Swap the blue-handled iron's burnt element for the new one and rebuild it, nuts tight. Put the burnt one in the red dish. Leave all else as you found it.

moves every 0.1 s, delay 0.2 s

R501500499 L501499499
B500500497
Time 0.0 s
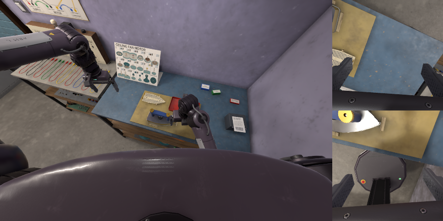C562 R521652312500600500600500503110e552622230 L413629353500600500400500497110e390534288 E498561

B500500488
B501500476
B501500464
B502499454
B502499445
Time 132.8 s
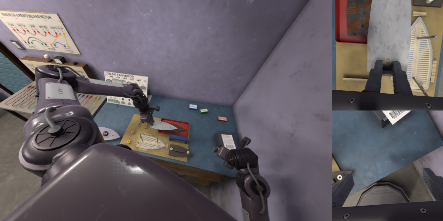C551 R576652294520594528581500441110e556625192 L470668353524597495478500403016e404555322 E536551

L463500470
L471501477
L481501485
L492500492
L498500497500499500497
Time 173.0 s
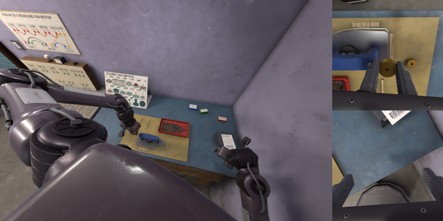C551 R576652294520594528581500441110e556625192 L448669338500600500401500516025e396552313 E536551

L507494499500491500500
L502498498
hold
hold
L500508499
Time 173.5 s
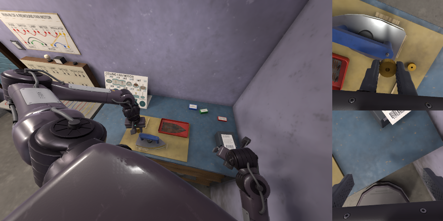C551 R576652294520594528581500441110e556625192 L454665339500600500400500493025e397553315 E536551

L500516499
L500519499
L500517499
L500513498
L500508499
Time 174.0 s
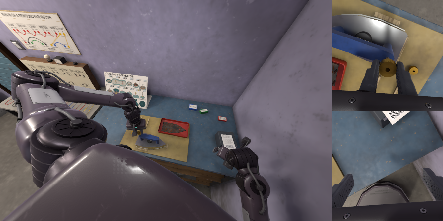C551 R576652294520594528581500441110e556625192 L454673339500600500400500494025e400556317 E536551

L501506498
L500505498
L500503499
hold
hold
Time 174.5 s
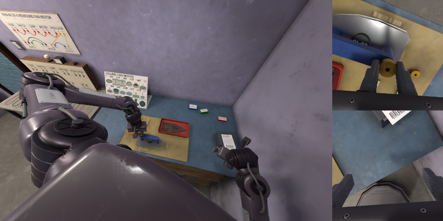C551 R576652294520594528581500441110e556625192 L454676339500600500400500494025e401558318 E536551

L500500499500523500500
L500500499500547500500
L500500499500555500500
L500500499500556500500
L500500499500556500500
L500500499500556500500
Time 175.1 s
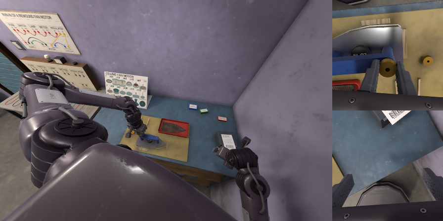C551 R576652294520594528581500441110e556625192 L453676339500600500417500556025e401558318 E536551

L500500499500556500500
L500500499500556500500
L500500499500556500500
L500500499500556500500e502498504
L500500499500557500500
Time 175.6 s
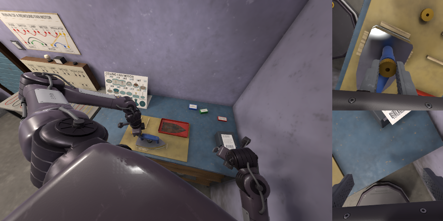C551 R576652294520594528581500441110e556625192 L453676339500600500508500600025e401558318 E536551

L500500499500557500500
L500500499501556500500
L500500499501556500500
L500499499500555501500
L500499499500555500500
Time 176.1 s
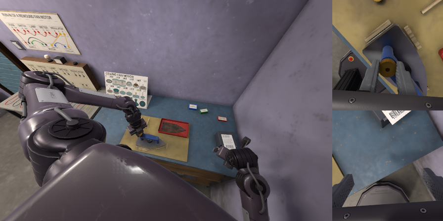C551 R576653294520594528581500441110e556625192 L453676339500600500591500541025e401557319 E536551

L500499499501556500500
L500499499501556500500
L500499499500555500500
L500499499501555500500
L500499499501556500500
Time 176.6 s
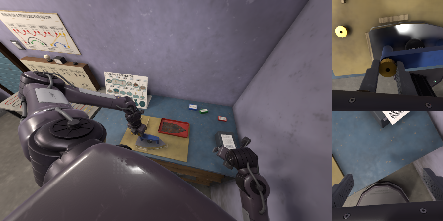C551 R576652294520594528581500441110e556625192 L453676339500600500581500441025e401558318 E536551

L500499499500556500500
L500499499501555500500
L500499499501555500500
L500499499501556501500
L500499499500552501511
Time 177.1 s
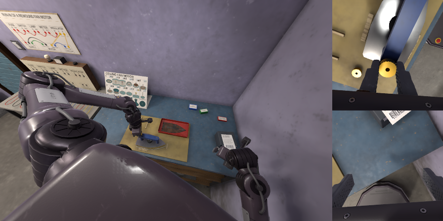C551 R576652294520594528581500441110e556625192 L453677339500600500488500401025e401558318 E536551

L500499499500532500500
L500499499501511500500
hold
L501499498500500500500
hold
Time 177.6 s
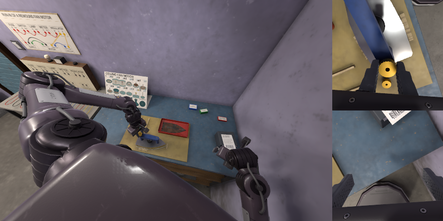C551 R576652294520594528581500441110e556625192 L453677339500600500434500425036e401558318 E536551

hold
hold
L500499499500475500500
L500500499500451500500
L500500498500443500500
L500499498500442500500
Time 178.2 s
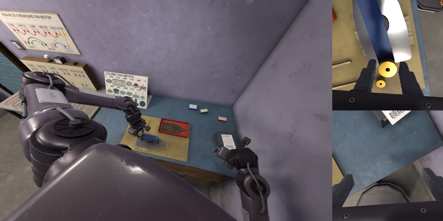C551 R576652294520594528581500441110e556625192 L454677339500600500465500406036e401558318 E536551

L500498499501442500500
L500499498500441500500
L501499499500441500500
L500499499500442500500
L500500499501442500500
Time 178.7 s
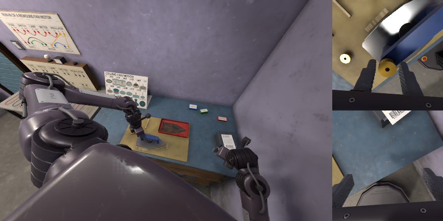C551 R576652294520594528581500441110e556625192 L454676339500600500569500427036e401558318 E536551

L500499499501442500500
L501499498500442500500
L500499499500442500500
L500499498500442500500
L500499499500441500500
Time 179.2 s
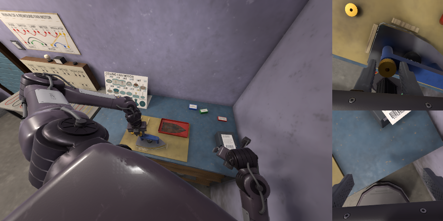C551 R576652294520594528581500441110e556625192 L454677339500600500596500529036e401559318 E536551

L500499499500441500500
L500499499500442500500
L500499498500442500500
L500499498500442500500
L501499499500442500500
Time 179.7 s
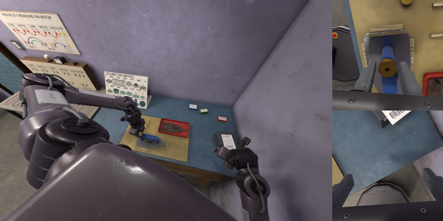C551 R576652294520594528581500441110e556625192 L454676339500600500517500599036e400559318 E536551

L500499499500442500500e502499503
L500499498500441500500
L501499499501441500500
L500500498500442500500
L500499499500442500500
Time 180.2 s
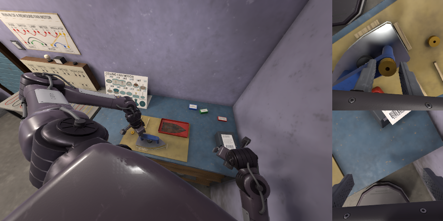C551 R576653294520594528581500441110e556625192 L454677339500600500419500558036e401558318 E536551

L500499499500442500500
L500499499500446500464
L500499498500466500500
hold
hold
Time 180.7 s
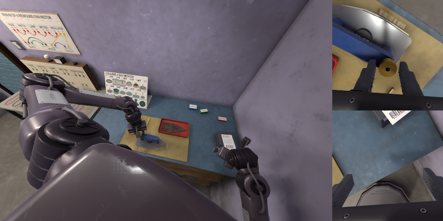C551 R576653294520594528581500441110e556625192 L454677339500600500405500468036e401559318 E536551

L500499499500500500500
hold
L500499499501504500500
L500499499501525500500
L500499499500546500500
